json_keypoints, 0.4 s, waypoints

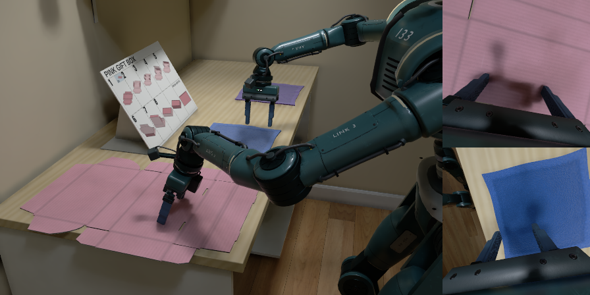R 482 -346 871, 2 20 -98, 100 -3 1, 65. L 611 115 818, 37 -1 -93, -3 -100 0, 110. Base. Camera 221 987 1441, 25 -86 -44, -96 -27 -2
{"right": {"points": [480.3, -370.0, 988.8, 439.9, -344.5, 870.9, 524.4, -347.4, 871.6]}, "left": {"points": [566.9, 115.8, 929.6, 609.0, 49.8, 817.8, 612.6, 179.8, 818.0]}, "base": [0.0, 0.0, 0.000]}

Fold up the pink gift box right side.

{"right": {"points": [439.9, -338.4, 990.3, 410.8, -296.8, 877.2, 472.7, -299.1, 877.4]}, "left": {"points": [534.8, 118.2, 930.2, 565.8, 52.4, 814.7, 570.2, 182.3, 815.0]}, "base": [0.0, -0.3, 0.000]}
